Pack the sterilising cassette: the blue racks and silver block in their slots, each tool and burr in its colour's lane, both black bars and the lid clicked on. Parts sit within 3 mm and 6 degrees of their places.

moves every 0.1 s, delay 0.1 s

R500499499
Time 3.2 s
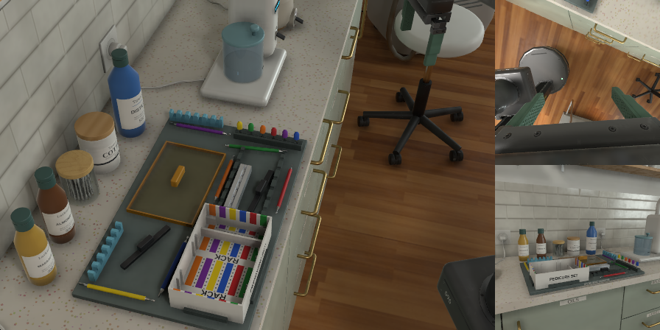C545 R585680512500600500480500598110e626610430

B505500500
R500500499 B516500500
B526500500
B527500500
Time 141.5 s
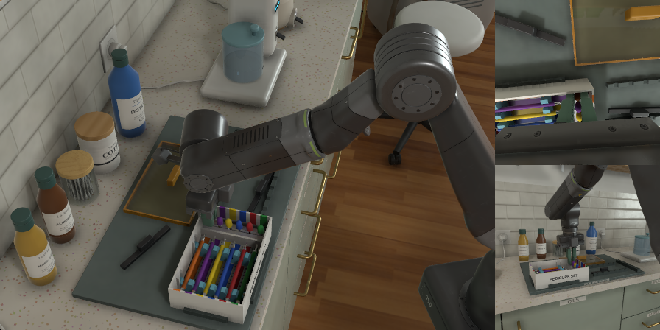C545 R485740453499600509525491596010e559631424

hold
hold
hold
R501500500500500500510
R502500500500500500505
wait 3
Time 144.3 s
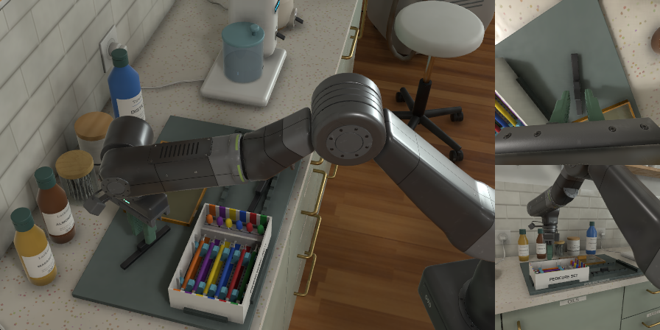C545 R455741443500600499421500561024e540650422

R500505499501500500500
R500512499
R501514498
R501511499
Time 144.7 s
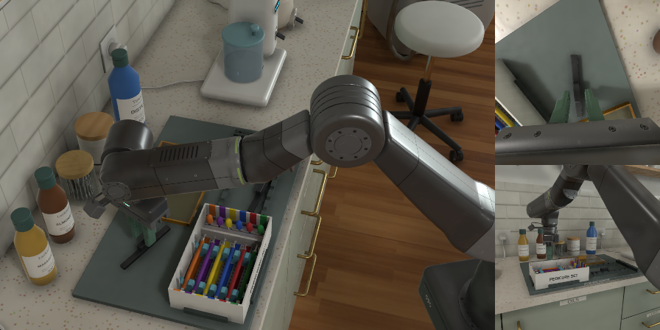C545 R455743443500600500421500561024e539651422

R501507500
R501504500
hold
R501500499
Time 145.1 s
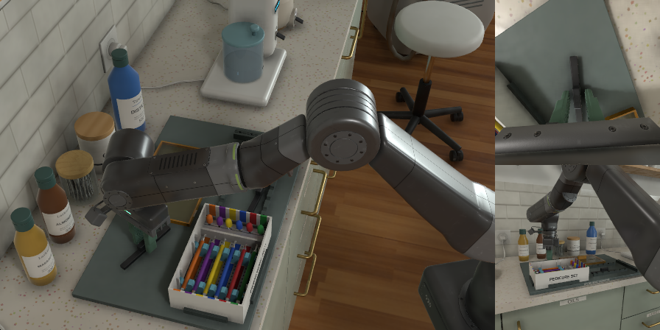C545 R455747443500600500421500561024e538652422

R501500499500500500476
hold
R501499500
hold
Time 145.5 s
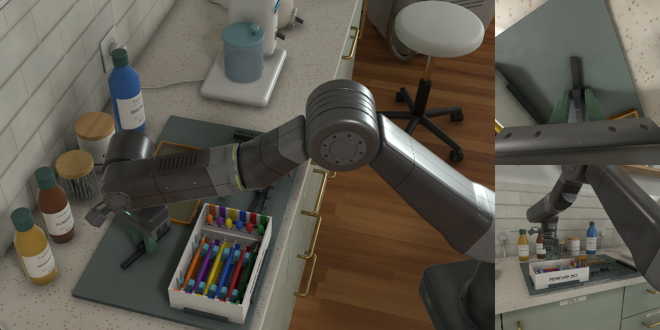C545 R455747443500600500421500561024e538652422

hold
hold
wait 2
R506487495
R512474491500501501500
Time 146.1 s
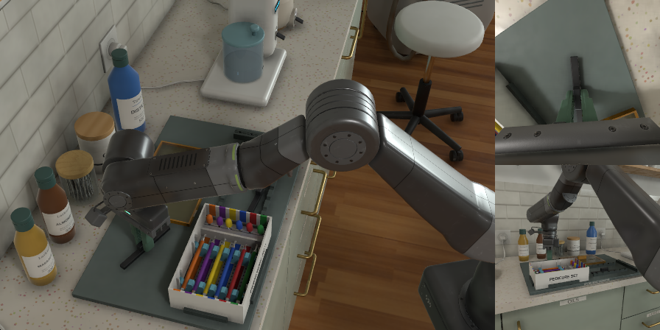C545 R455747443501600500421500561011e539651422

R520462485500507501500
R525460481500515500500
R526467478500523500500
R525478479500529500500
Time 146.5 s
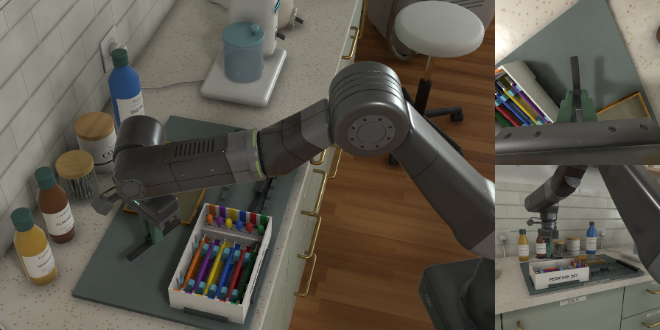C545 R462734437499600500428499570011e547641419

R522488482500531501500
R520494484499532501500
R521498484499532501500
R523500483499532501500
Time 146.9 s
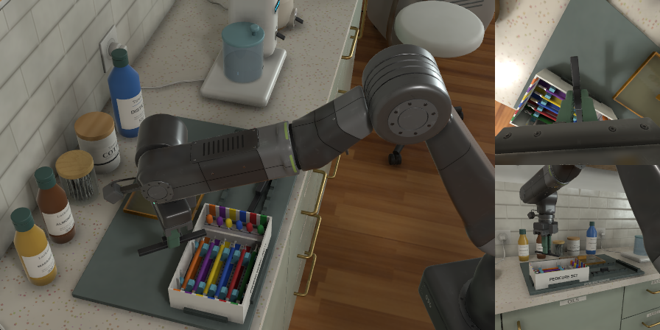C545 R471728429498600501465499594011e557633415

R526503479499531501500
R530505476499530501500
R529506477499524501500
R524505481499517500500
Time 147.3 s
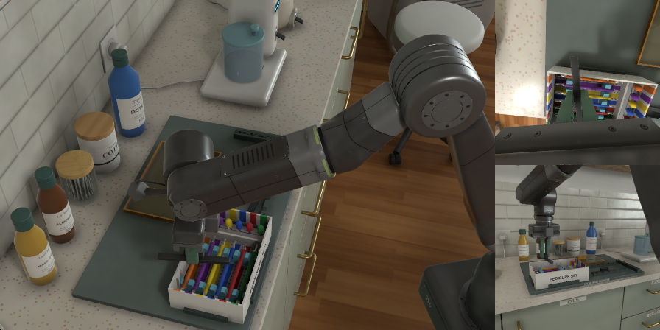C545 R483730419497600501515500599011e567625411

R514503490500509500500
hold
R501499500
hold
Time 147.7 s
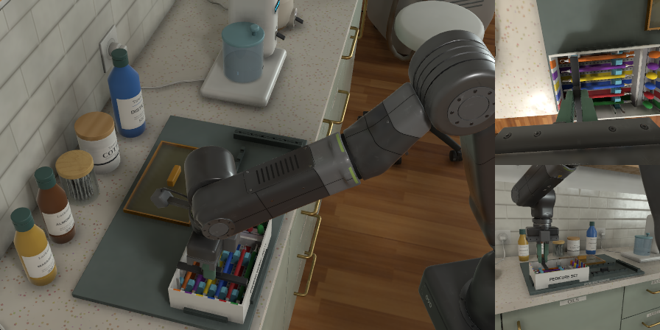C545 R488731416496600501526500596011e569624410

hold
hold
hold
R501500501
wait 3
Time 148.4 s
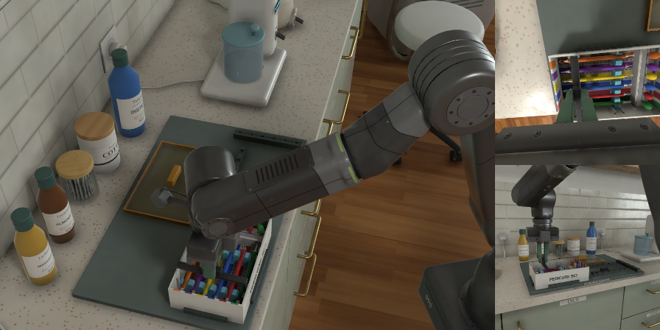C545 R488731416496600501526500597011e569624410

R500502500499500500500
R500506499
R501506499499500500500
R503504498
R502504499499500499500
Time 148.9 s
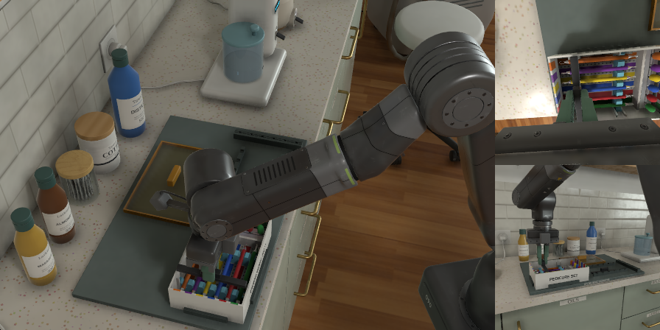C545 R488733416497600500526501597011e568625410

R501507500499500497500
R500511501499500497500
R500512500
R501509500500500499500
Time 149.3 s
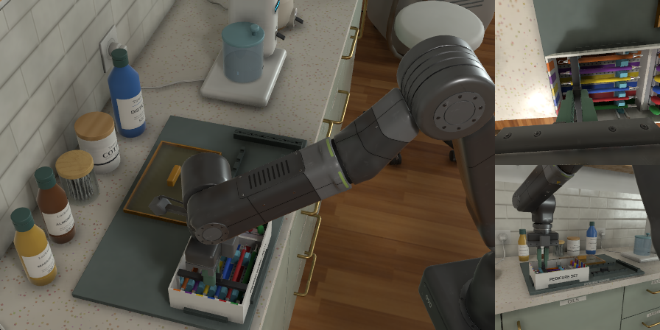C545 R488737415500600498526502597011e565627410

R501507500
hold
hold
R501500500
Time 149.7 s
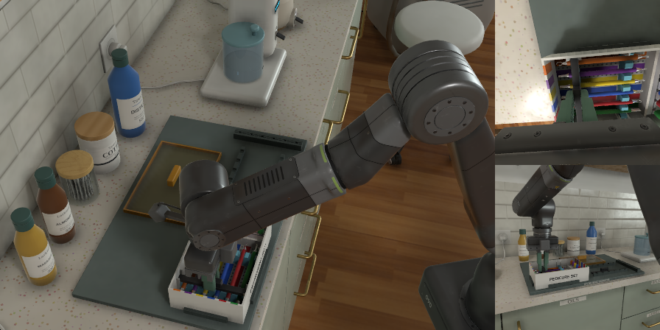C545 R488740415501600498526501597011e563628410

hold
R501502500
R501505500
R501508500
R501512500
R501513500
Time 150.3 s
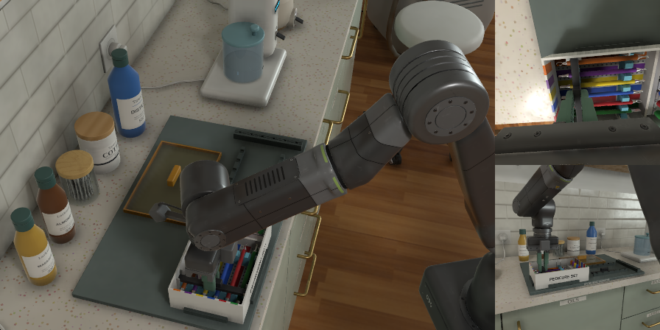C545 R488740415500600498526502597011e563628410

R501514500
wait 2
R501511500
R501506500
R501503500
R501500500
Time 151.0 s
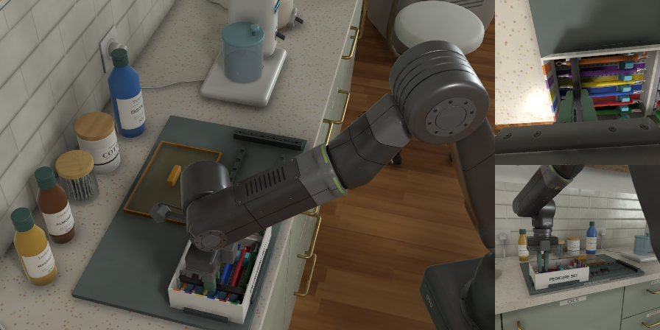C545 R488740416500600498526501597011e564628410

R501499500
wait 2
R501499500500500500510
R501499500500500500508
hold
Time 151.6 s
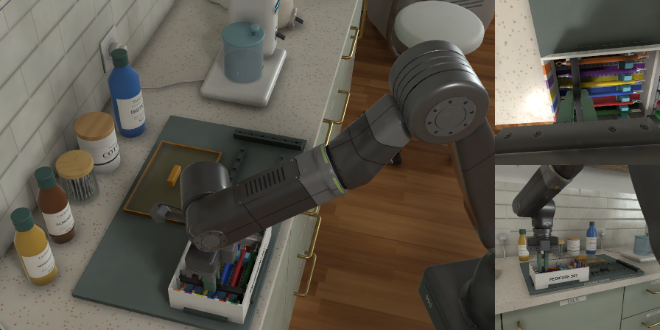C545 R488740416500600499526501597011e564628410

hold
R501499500
hold
R501494500
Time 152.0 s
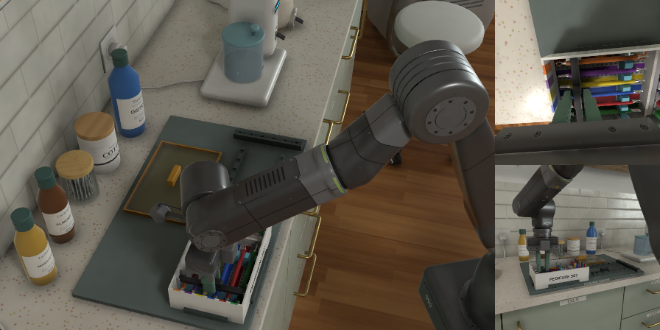C545 R488740416500600499526501597019e564628410

R501484500
R502477503500498500500
R504475508500494500500
R507480519500487500505
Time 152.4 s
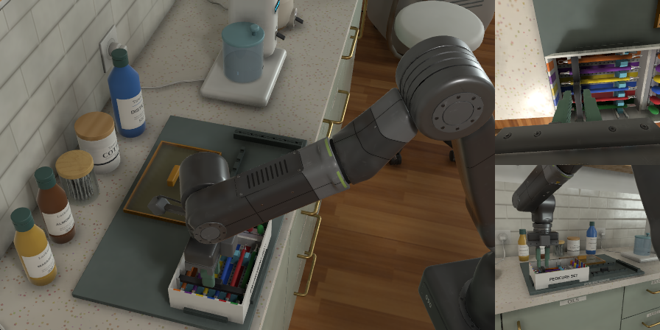C545 R488733416500600499524501597019e568625411

R511490532500478500500
R514498540500472501500
R516501543500469501500
R517500544500469500500
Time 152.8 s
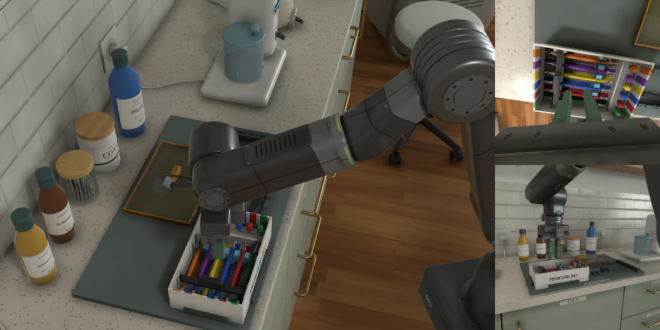C545 R493729430500600498491502600024e572623417

R517500544501469500500
R516501544501468500500
R516501543501468500500
R517503544501469501500
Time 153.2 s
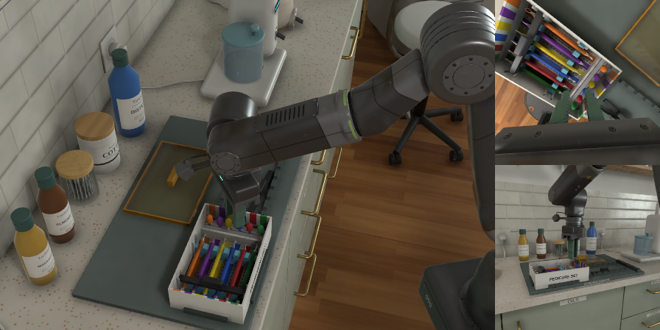C545 R500730449501600499447501585024e574622425

R518506546501469501500
R517511547501471500500
R517518546500473500500
R515521539500478500500
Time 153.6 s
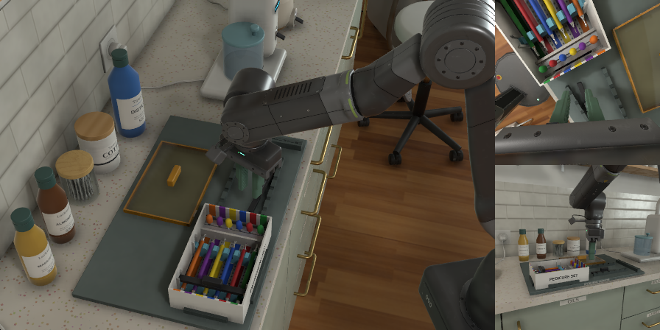C545 R506734469500600499416501554024e573623434

R512518529501485500500
R507512517501492500500
R504505507501497500500
hold
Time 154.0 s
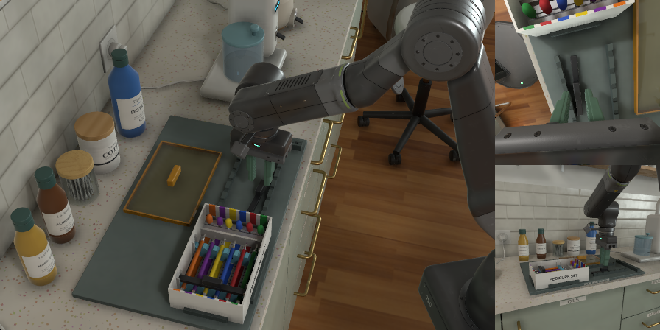C545 R510741480500600499407501537024e571625439

hold
hold
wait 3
R501499498
hold
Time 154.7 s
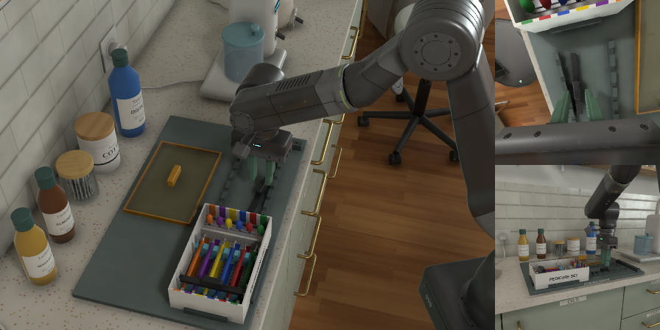C545 R510741480501600500407500537024e571625439

hold
hold
R501504499
R501508499500500501500
R501509498
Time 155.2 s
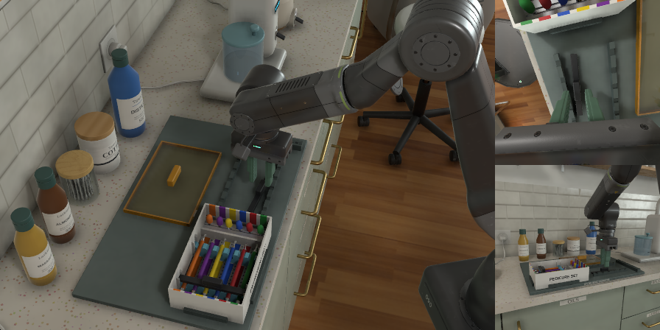C545 R510743480500600500407500537024e570626439

R501507499
R501505499
R501503499
R501501499
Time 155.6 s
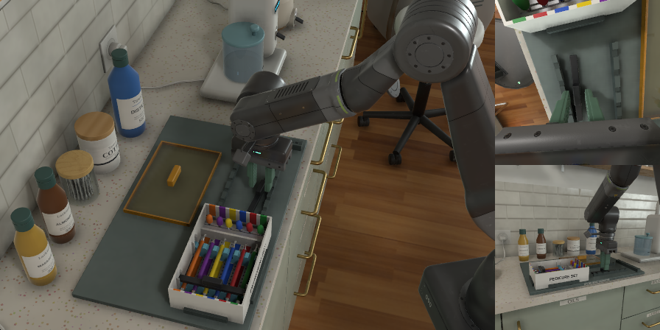C545 R510745480500600500407500537024e569627439

hold
R501500499500501500476
hold
hold
hold
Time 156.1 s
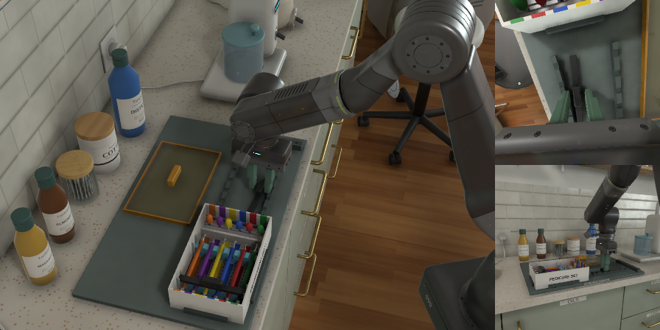C545 R510746480500600500407500538023e569627439

hold
hold
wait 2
R500485497
R499470492
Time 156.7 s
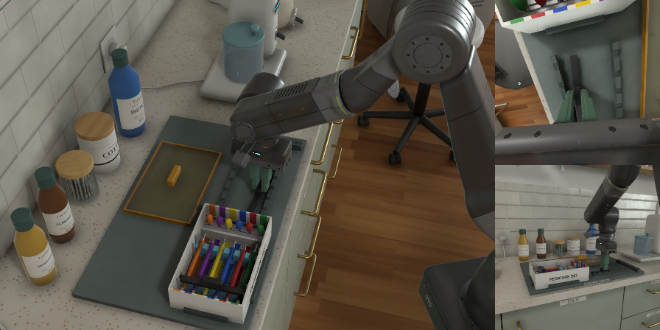C545 R510744479500600500407500538011e570626439

R496459485500507501500
R493458479500515501500
R492468475500523500500
R491481473500529500500
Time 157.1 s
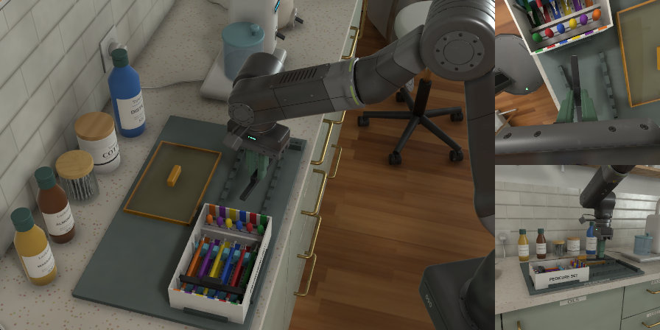C545 R507728471499600500417499555011e577621432

R490491474499532501500
R491496475499533501500
R492499475499533501500
R491500474500533501500
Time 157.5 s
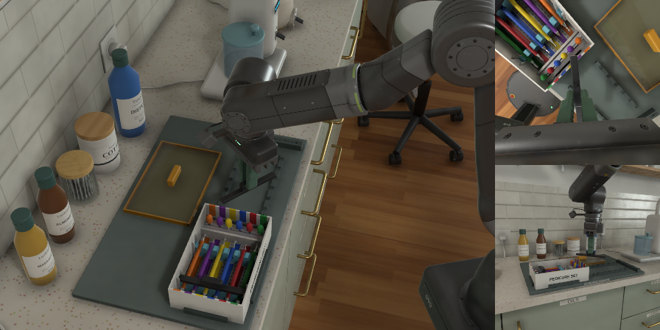C545 R503726461498600500452499588011e577620428

R490501472499533501500
R489502470499533501500
R488503465499533502500
R487505462499531502500
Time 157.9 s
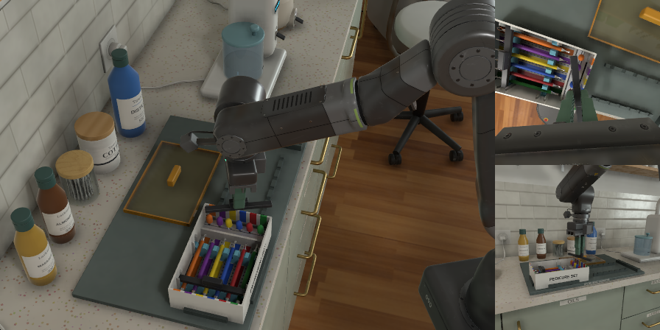C545 R498727448497600501498499600011e576621423

R488506465499525501500
R490506472499518501500
R495503484499509501500
R499500494
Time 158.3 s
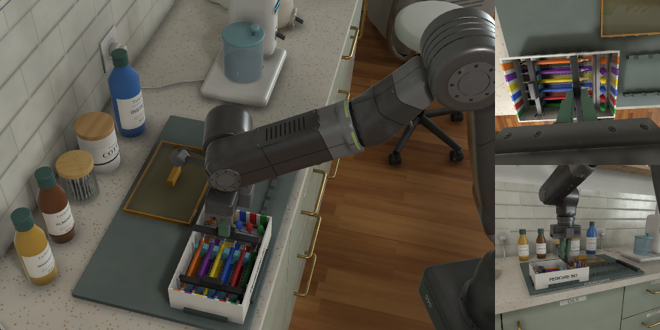C545 R493729436496600501525500597011e573622418

hold
hold
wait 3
R502500501
hold
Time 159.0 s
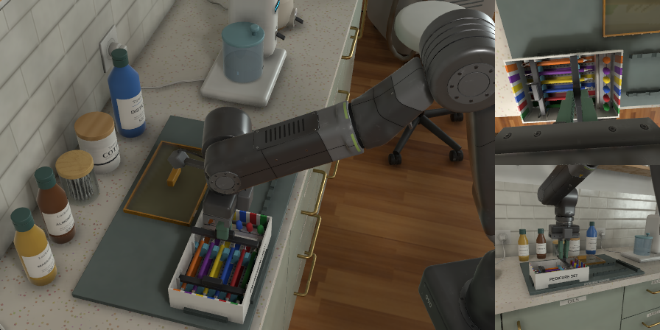C545 R493729436496600501525501597011e573622418

R501499500
hold
hold
R501503499501501499500
R502506499501502499500
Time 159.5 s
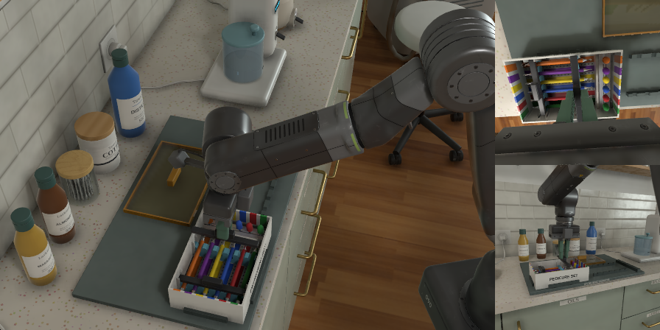C545 R493729436496600501525501597011e573622418

R503506499
R504503500
R502504500500500498500
R500507500499500496500
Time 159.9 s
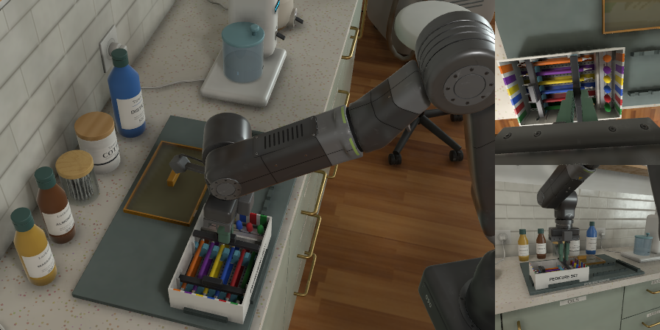C545 R494732436497600501527499596011e572622418

R500511500
R501512500500500498500
R501510499500500499500
R501507499
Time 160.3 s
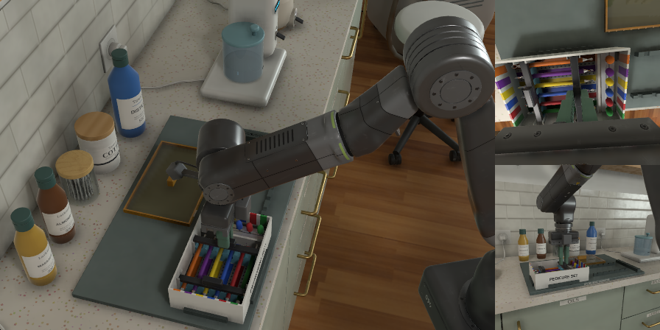C545 R494736436501600501527499596011e568625418

R501503500
hold
hold
R501504500
R501507500
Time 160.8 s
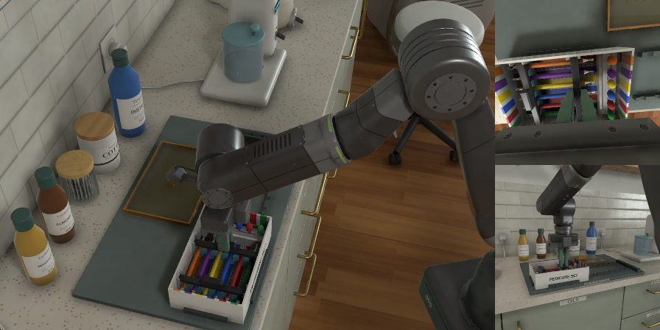C545 R494738436501600501527499596011e566626418

R501510499
R501512499
R501513499
R501514499
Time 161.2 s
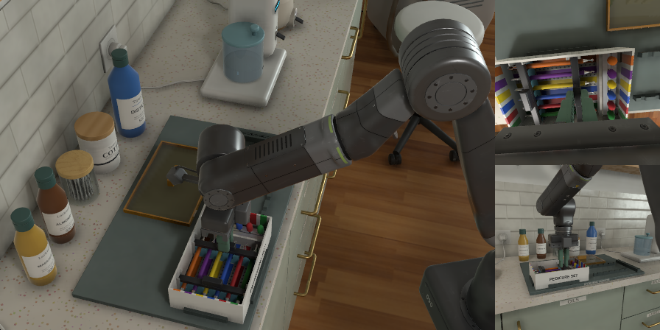C545 R494738436501600501527499596011e566626418

hold
R501513500
R501509500
R501504500
R501501500
R501499499
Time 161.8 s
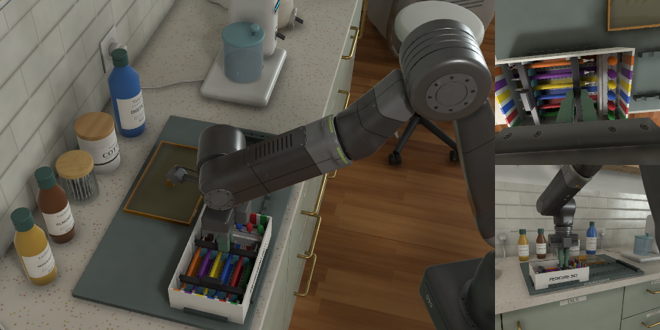C545 R494738436501600501527499596011e567626418

hold
hold
R501499500500500499510
R501499500500500499508
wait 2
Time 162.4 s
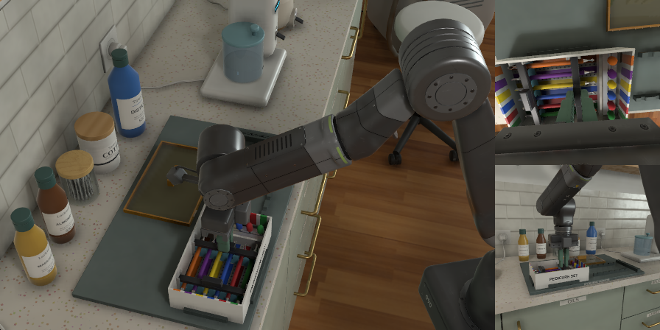C545 R494738436501600501527499596011e567626418

hold
hold
R503497500
R504492502
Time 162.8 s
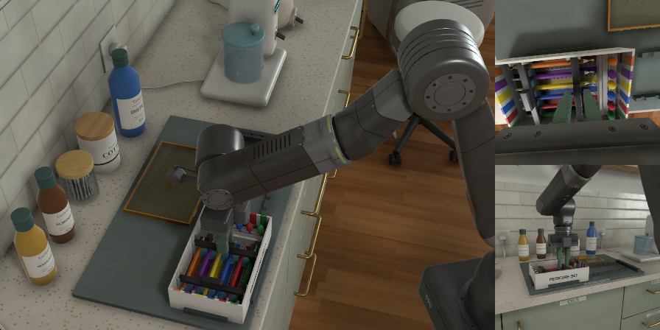C545 R494738436501600501527499596019e567626418

R507487505
R511483510
R515485514499500501481
R517493516
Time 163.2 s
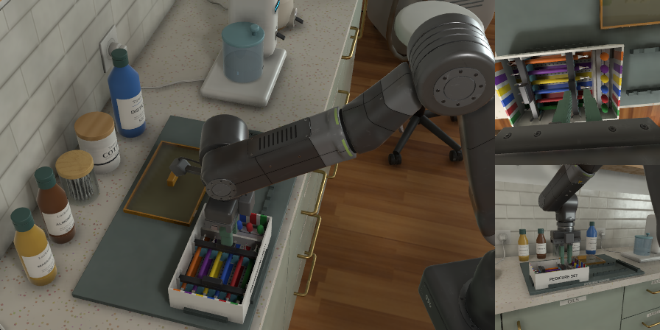C545 R496733438501600501527499596019e570623419

R517501516500499501500
R516506514
R512504510
R506502505500500500500
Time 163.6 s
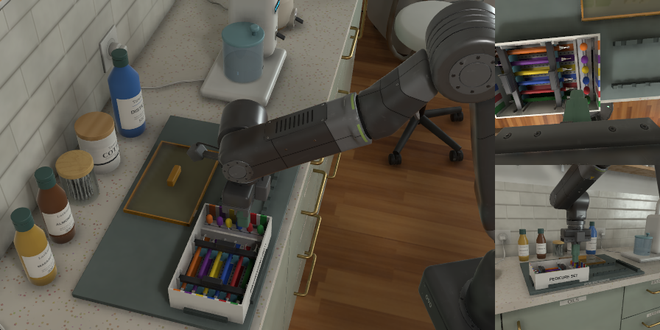C545 R504733445500600500526500597000e576621422

hold
hold
hold
hold
hold
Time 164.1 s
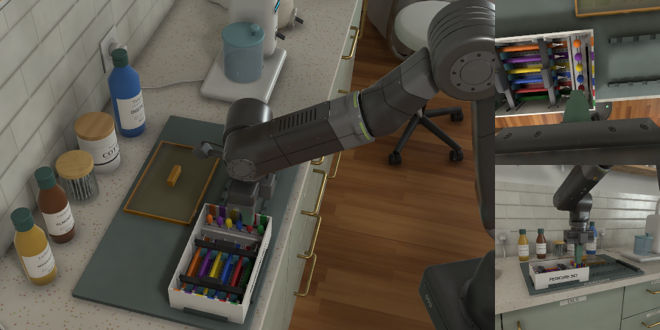C545 R504734446500600500526500597000e575621423

R501504499
R501508499
R501508499
R500504499
hold
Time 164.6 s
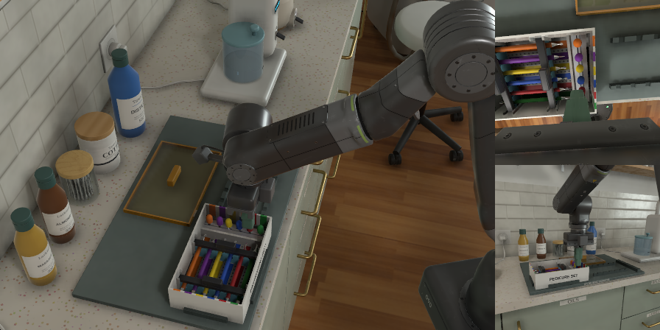C545 R504736446500600500526500597000e574622423

R501501500
hold
R502500501
R501500502
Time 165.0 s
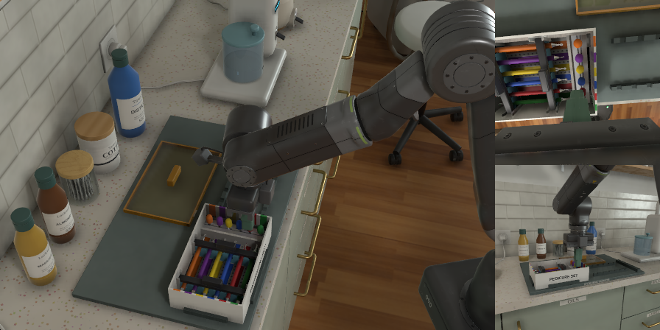C545 R504737446500600500526500597000e574622423

R501500502
R502500501
R502500501
hold
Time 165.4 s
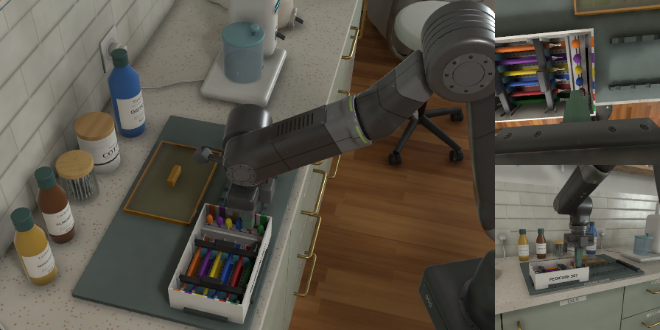C545 R504737447500600500526500597000e574622423

hold
R501499500
R501497500
R501492500
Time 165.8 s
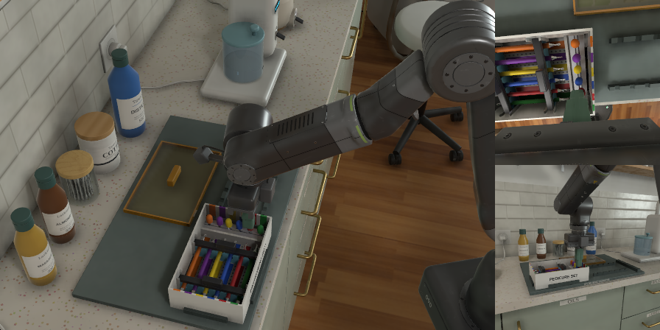C545 R504737447500600500526500597000e574622423

R501488500
R501491500
hold
hold
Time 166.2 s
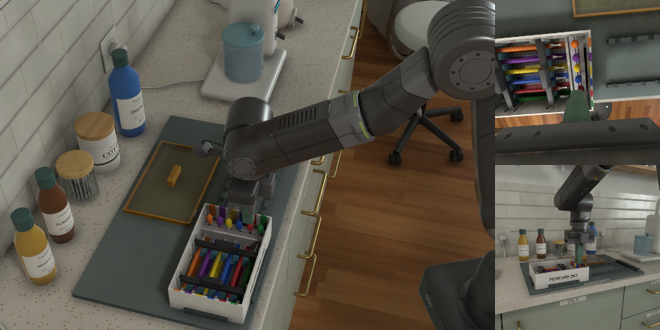C545 R504733447500600500526500597000e575621423

hold
R497496500
R493494500
R489498500
